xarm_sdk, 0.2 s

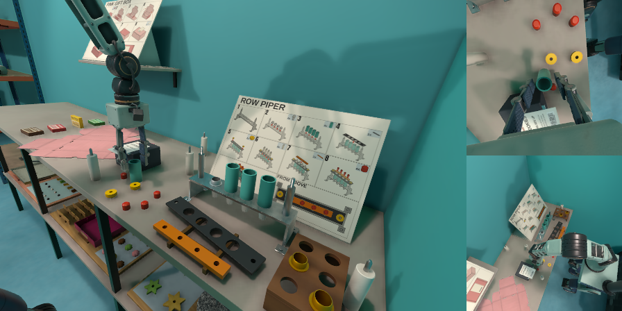R 430 113 869, 1 0 -100, -100 1 -1, 52. Base. Camera 89 -453 1165, 79 48 -39, 54 -83 8
arm.set_servo_cartesian([429.8, 112.7, 868.7, -179.7, 0.1, -90.8])
arm.set_gripper_position(319)
base.move(0.0, 0.0, 0.0)

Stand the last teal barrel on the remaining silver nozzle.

arm.set_servo_cartesian([429.8, 112.7, 865.7, -179.6, 0.2, -90.8])
base.move(0.0, 0.1, 0.0)
